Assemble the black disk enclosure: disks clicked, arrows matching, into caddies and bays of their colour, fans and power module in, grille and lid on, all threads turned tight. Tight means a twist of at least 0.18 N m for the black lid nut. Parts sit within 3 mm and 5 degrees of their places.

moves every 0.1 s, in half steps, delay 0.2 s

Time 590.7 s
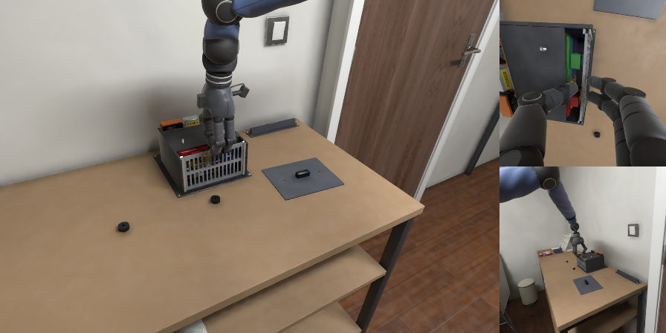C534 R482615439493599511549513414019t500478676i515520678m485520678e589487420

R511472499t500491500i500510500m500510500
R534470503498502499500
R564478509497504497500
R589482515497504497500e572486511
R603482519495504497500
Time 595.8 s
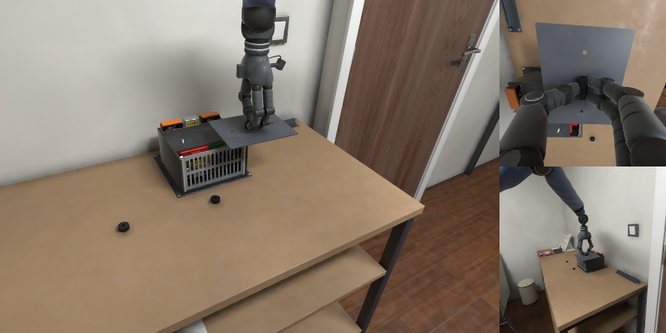C534 R501602452501600500546499411009t500484675i515516677m485516677e601481420

R395508499501496502500
R404518501501496502500e399528475
R431518509e421526479
R460516512
R485508508
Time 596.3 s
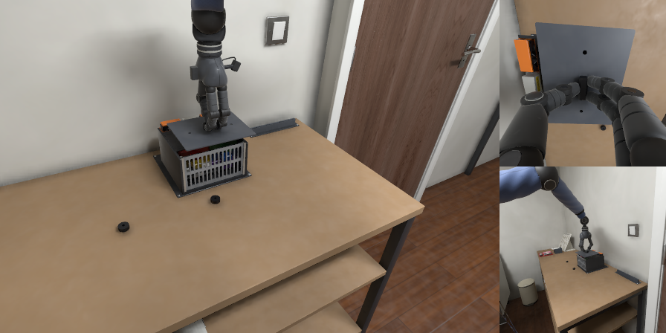C534 R475605453500600499549499413009t500484675i515516677m485516677e574486414

hold
hold
hold
R499498498
R499500498
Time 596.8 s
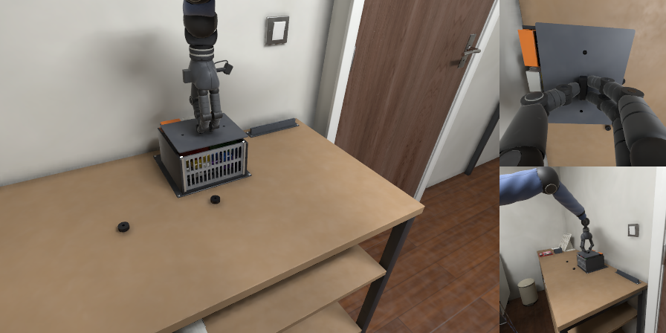C534 R473607454500600500549500413009t500484675i515516677m485516677e572487414

R501504498498500499500
R501504498496500499500
R501506498
R499506498
R501508496
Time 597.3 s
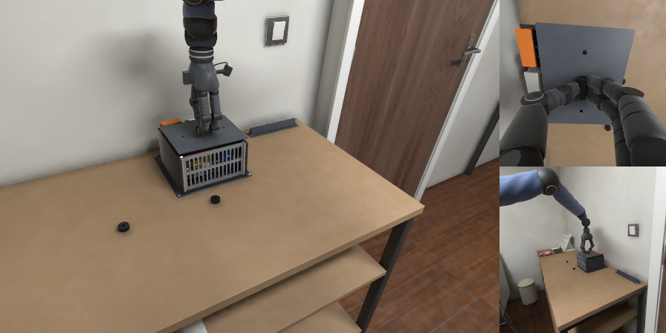C534 R473609455500600498549498413009t500484675i515516677m485516677e571489414

R501508496
R501508498
R499506498
R499502498
hold
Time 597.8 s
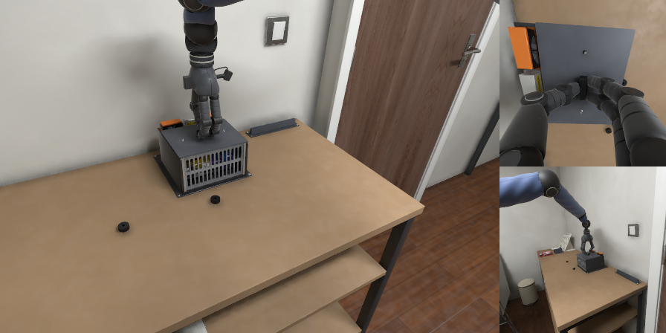C534 R473612455500600498549498413009t500484675i515516677m485516677e571491415

hold
Rt500516493i500486495m500487495
Rt500500501i500499500m500499500
Rt500499500i500501500m500501500
R499496498t500498500i500502500m500502500
R499484498t500497499i500503499m500503499
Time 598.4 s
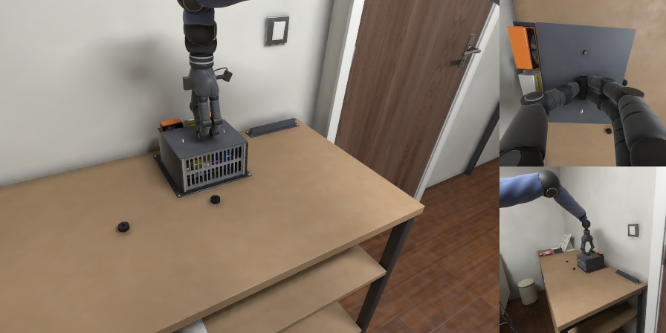C534 R473612455500600498549498413013t500482676i515517678m485518678e571491414

R501468496t500492500i500508500m500508500
R503456490500494500500t500486500i500513500m500512500
R502454484500488500500t500489501
R506464470500476500500t500493501
R511474459501460498500
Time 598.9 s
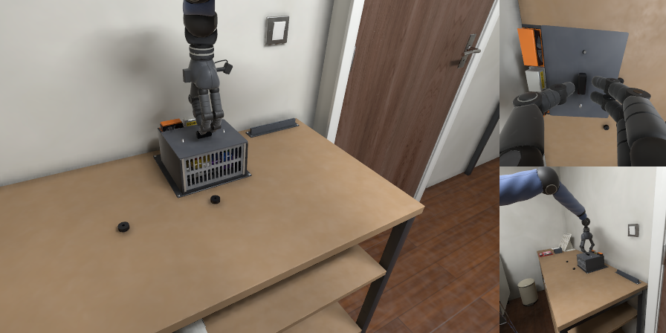C534 R474605454500600498553498415037t500470676i515529678m485529678e572486414

R517484438501440498500
R520488425500426500500
R525496415500418500500e517454490
R523506413501414498500e509460488
R520526418501422498500e500480492
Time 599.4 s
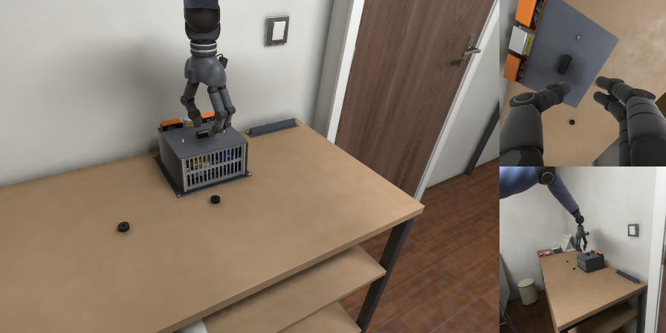C534 R478601438501600499590499456042t500468677i515532678m485531678e578475412

R516548432498434499500e496502499
R513572450498450499500e492528508
R509586465500464500500e493568525
R507594475500478500500e493580527
R505590483500486500500e487572519
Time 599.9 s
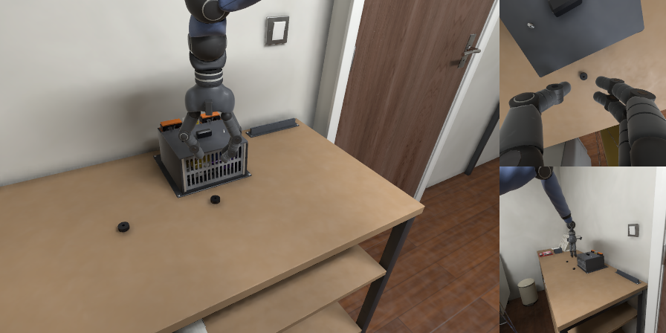C534 R483616423502600501599498510042t500467677i515532678m485531678e578477413

R504566486500490500500
R501540490500494500500
R500516494
hold
hold
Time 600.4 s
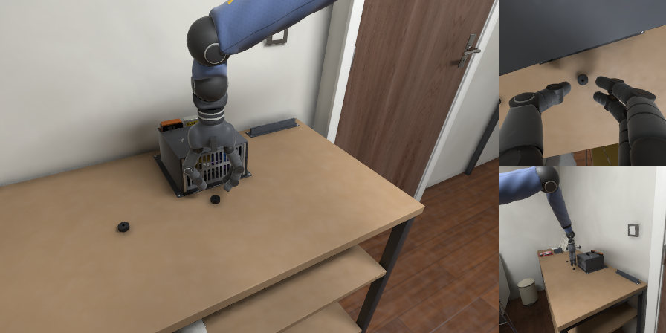C534 R483632420502600500598498518042t500467677i515532678m485531678e576488416

R499506498t500504500i500497500m500497500
R499520498t500505500i500496500m500496500
R499538498t500505500
R499548498t500505500i500496501m500496501e492548508
R501542498t500505500i500496500m500496500e501556513
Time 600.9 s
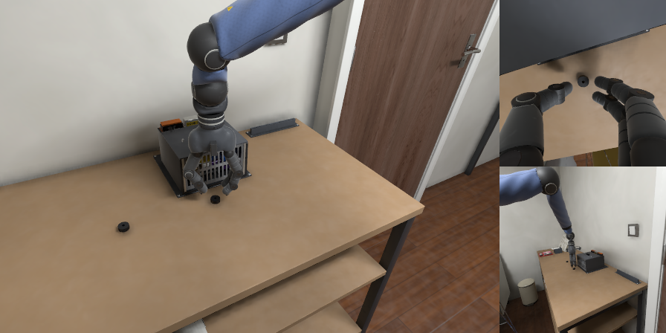C534 R483636420502600500598498518034t500472677i515529678m485528678e575491416

R501526498t500505500i500496500m500496500e505548512
R501510498t500505500i500495500m500495500e502530507
R501502496t500505500i500495500m500495500
Rt500505500i500495500m500495500
Rt500505500i500495500m500495500
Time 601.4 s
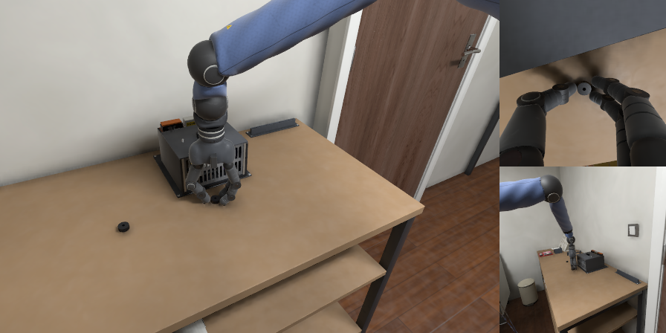C534 R483642420502600500598498518020t500480676i515522678m485521678e576499418

Rt500499500i500495500m500500499
Rt500499500i500499500m500501500
Rt500513495i500491497m500489497
Rt500527488i500482492m500479492
Rt500535481i500474488m500472488
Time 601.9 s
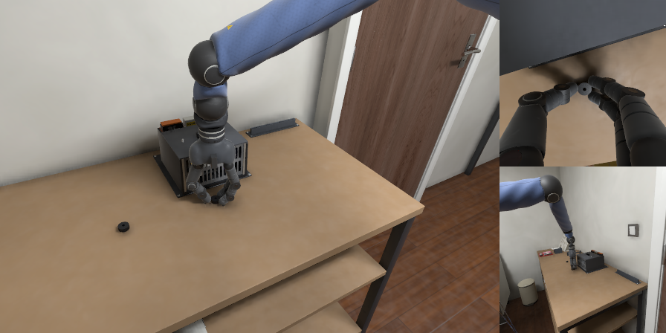C534 R483643420502600500598498518016t500481676i515518678m485520678e576499418

hold
R501498498m500472487
R501486498
R501466498t500531483
R500436500502496501500
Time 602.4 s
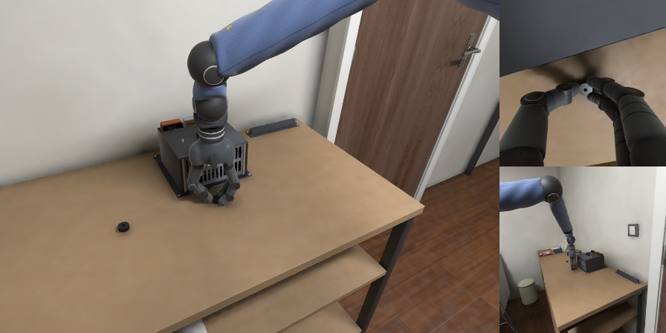C534 R483641420502600500598498518011t500484675i515516677m485519678e576499418

R501410502502492501500
R502394509500490500500
R503392511499488498500
R501396519501482498500e509432482
R503402528501472498500
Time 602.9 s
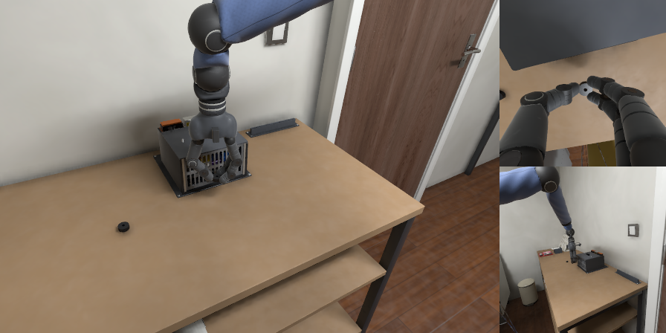C534 R484620422502600501597498525011t500484675i515516677m485519678e581484416

R509416544501458498500
R513434561501444498500
R517460577501430498500
R518480588503420497500
R517496591502416499500
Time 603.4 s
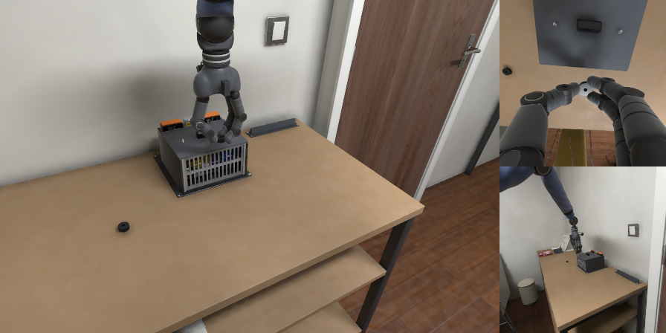C534 R487601436502600502578497563011t500484675i515516677m485519678e584469412

R516500589502418499500e482488489
R517508575504430499500m500471486
R512514557504446499500
R508520533502464501500
R504522518502482501500
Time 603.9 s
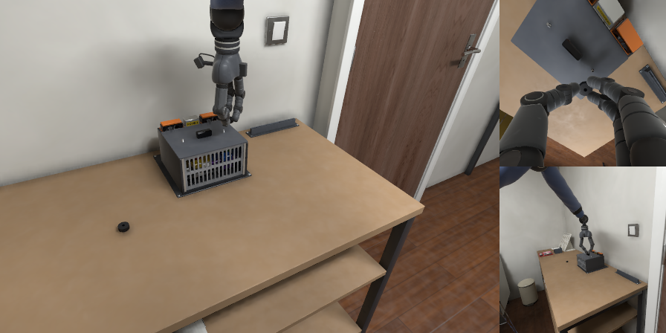C534 R491603459501600505520495598011t500484675i515516677m485519678e580465409

R503516505502492501500
hold
hold
hold
R492500498
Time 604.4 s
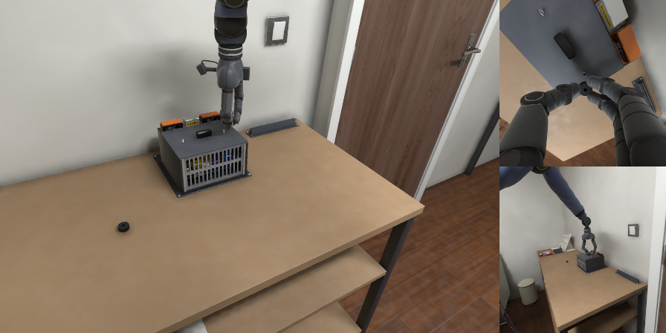C534 R491606460501600505514495599011t500484675i515516677m485519678e580467410

R484504500
R475510500
R475512500
R482512497
R492512498
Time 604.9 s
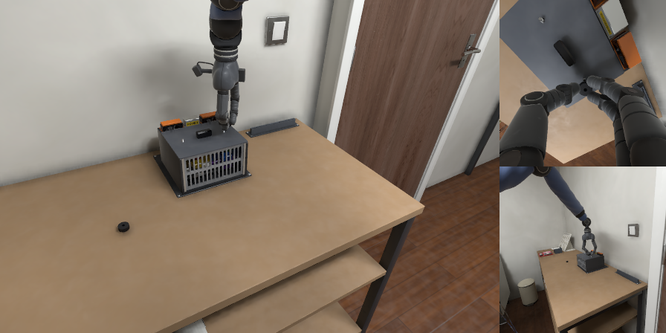C534 R487609461501600505514495599011t500484675i515516677m485519678e576470409

R498508499
R499506498
R499502498
R499504496
hold
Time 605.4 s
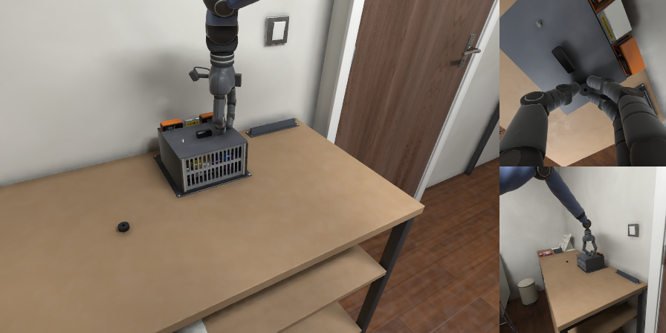C534 R486612461501600505514495599011t500484675i515516677m485519678e574472410

hold
R499500498500522500500
R499500498500548500500t500530484m500470486
R496500499500578500500e503550519
R496500499500598500500
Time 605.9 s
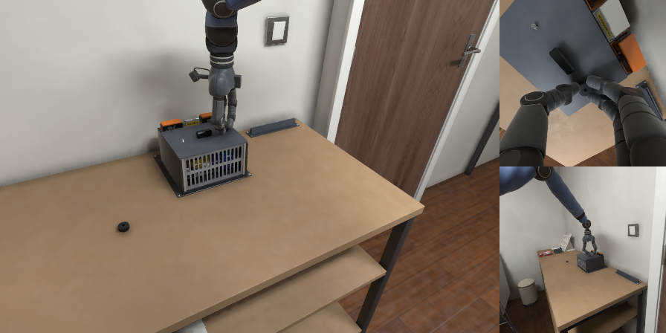C534 R486612461502600505530495595011t500484675i515516677m485519678e574474410

R498500501500608500500
R498500501500610500500
R499500502500610500500
R499500502500610500500
R502500501500612500500
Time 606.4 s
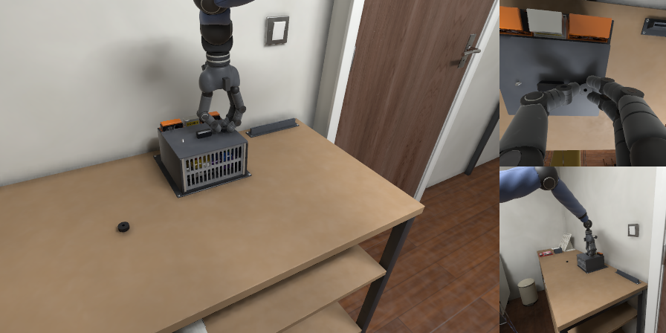C534 R485612462505600502594494532011t500484675i515516677m485519678e575486415

R502500501500612500500
R504500501500610500500
R504500499500610500500
R504500499500608500500
R504500499500608500500e510540511
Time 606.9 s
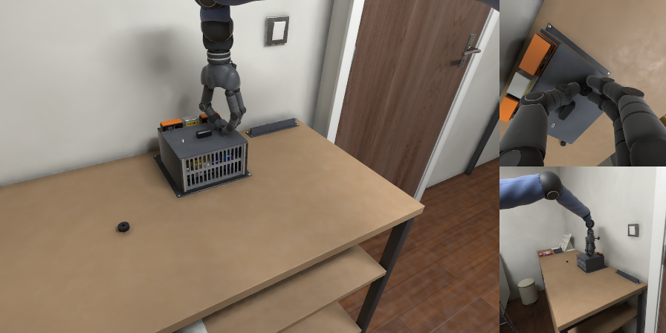C534 R486612463504600497572495431011t500484675i515516677m485519678e578497419

R505500497500604500500
R505500497500602500500
R505500495499602502500
R503500495499600502500
R503500495498600499500i500478490m500469485e512532507
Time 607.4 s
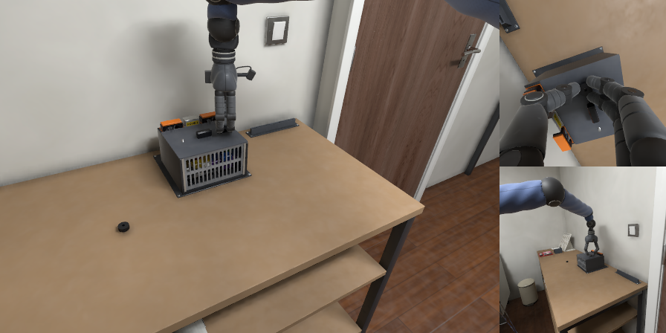C534 R487612463499600495487495401011t500484675i515515677m485519678e585506423

R503498495498598499500
R502498494500596500500
R502500494500596500500
R502500494500596500500e511528505
R500498494500596500500
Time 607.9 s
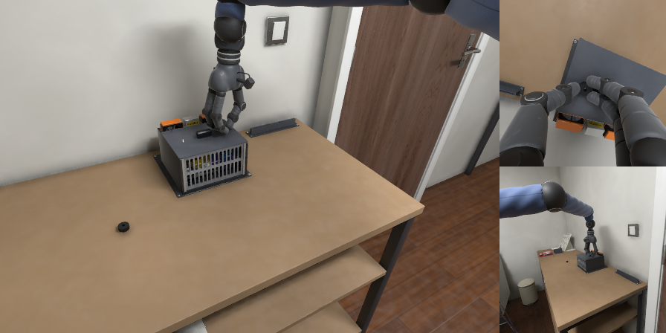C534 R488612462495600497415495447011t500484675i515516677m485519678e592513425

R500498494500596500500
R500500494498596501500e504516501
R498500493498596501500
R498498493500596500500e494506500
R497498495500596500500e488498497
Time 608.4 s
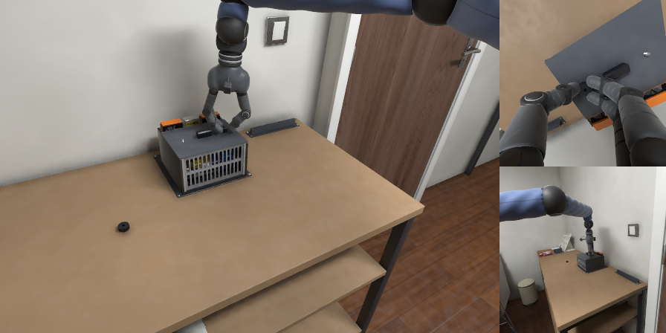C534 R488612461494600501405494530011t500484675i515516677m485519678e595517426

R497500495500596500500e486494498
R497498495500596500500e485496496
R497500497500596500500e481490495
R497498497500596500500e477494494
R496498499500596500500e473492493
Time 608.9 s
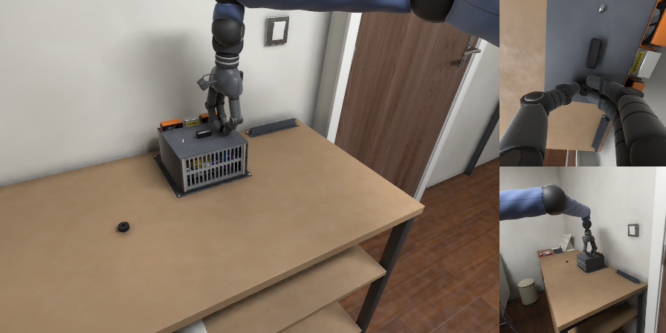C534 R487612461498600505462494592011t500484675i515516677m485519678e592515425

R496500499500578500500e477496494
R499498498500540500500
R501498498500512500500
hold
hold
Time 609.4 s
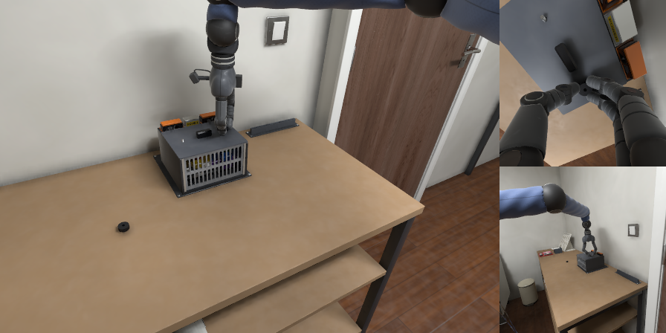C534 R486612461500600505506495600011t500484675i515515677m485519677e589513424

R502496501t500518493i500487495m500482493
R504492501500496500500t500502500i500499500m500498500e496496499
R504486501500486500500t500499500i500501500m500501500e499478498
R504484501502470501500t500498499i500503500m500503500e501474498
R502482499502440501500t500498499i500503500m500504500e504478499
R502484499500412500500t500496499i500507500m500506500e506482500
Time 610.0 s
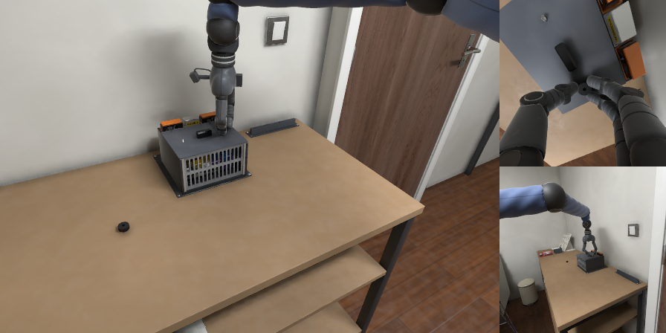C534 R487611461500600505496495600017t500479677i515518678m485520678e590509424

R503490497500398500500t500495500m500504500e506480500
R502496499502398501500i500505500e504480499
R501496498502398501500m500501500
R501498498500398500500t500499500
R500496500500398500500e489482495
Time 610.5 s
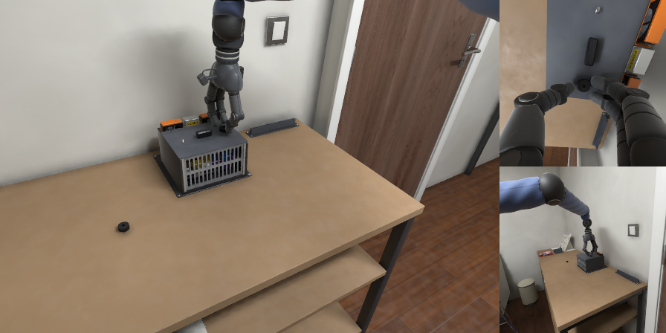C534 R487609462496600504427494569028t500474676i515524678m485525678e593502424

R500496500500398500500t500499500i500501500
R501496498502398501500
R498496499502398501500e476476489
R498496499500398500500
R496496499500398500500
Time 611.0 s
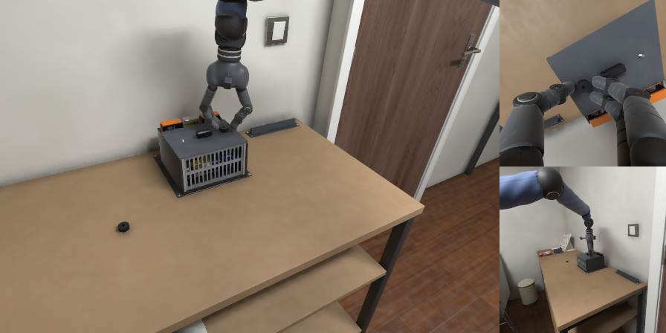C534 R487609462494600499402494483030t500473676i515525678m485525678e591496422

R499498498502398501500e463472484
R499498498502398501500
R497494497502396501500
R497496497502394499500
R497496497502392499500e448468472
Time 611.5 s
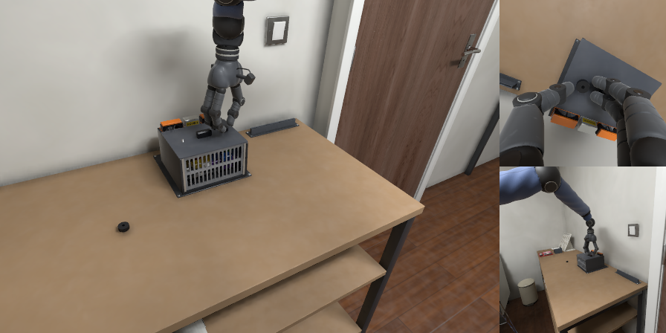C534 R487609462497600495455494411030t500473676i515526678m485525678e583487418

R497498497500392500500
R497496497500392500500
R497496495502390501500e452466469
R499496496502388501500
R500496494502390501500
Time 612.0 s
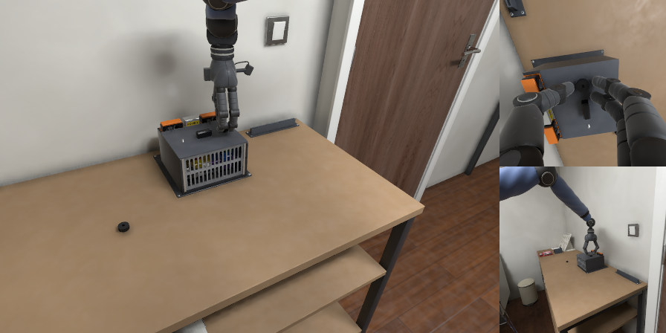C534 R486609462503600495558494419030t500473676i515526678m485525678e572476410

R500498494502396501500e469480477
R497496495502398501500e481492487
R499498496500398500500e490504497
R502498494500398500500e498504501
R502498494502400501500e502498501
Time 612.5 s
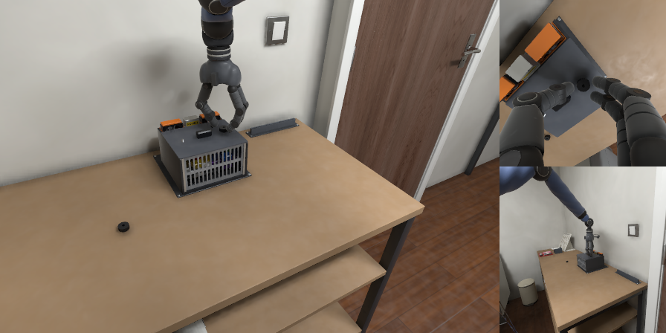C534 R486609462505600500600495493030t500473676i515526678m485525678e567469405

R502496494502400501500e504498501
R500498494500398500500e505502503
R499500496500398500500e507506506
R501504496500398500500e509508506
R503506497502398501500e510508509
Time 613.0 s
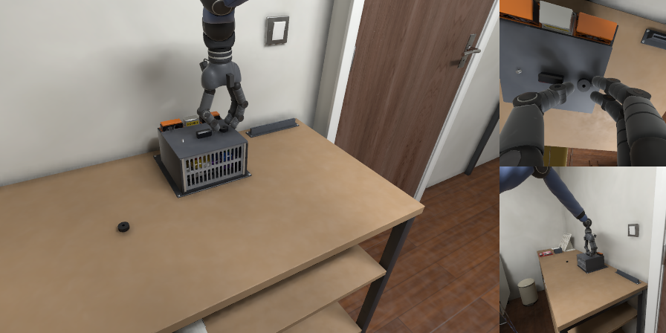C534 R486609461503600504566495575030t500473676i515526678m485525678e569467405

R501506496502424501500e510514511
R501506496500464500500
R501506496e501526513
R499500498
hold
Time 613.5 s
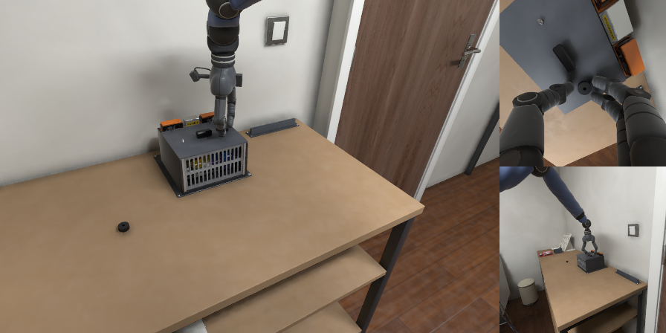C534 R487612461500600505509495599030t500473676i515526678m485525678e572468407

hold
Rm500499500
Rt500504500i500496500m500495500
hold
Ri500496500m500495500
Rt500504500i500496500m500496500
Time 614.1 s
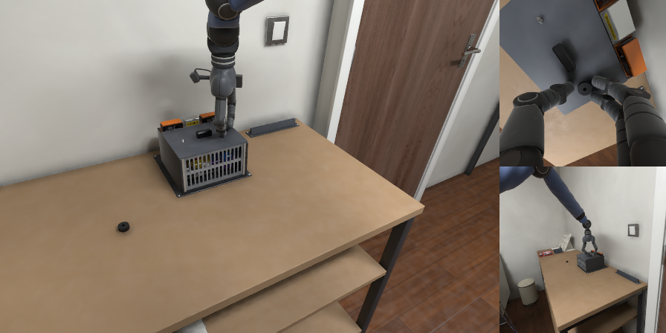C534 R487612461500600505509495599022t500477676i515522678m485521678e572469407

Ri500496500
Rt500499500i500501500m500499500
Rt500506498i500496498m500494498
Rt500512495i500491496m500489496
R499498498500518500500t500513495i500490497m500489496e505528514
R499496498500544500500t500508497i500493498m500491497
R499496498500574500500t500510496i500493498m500489496
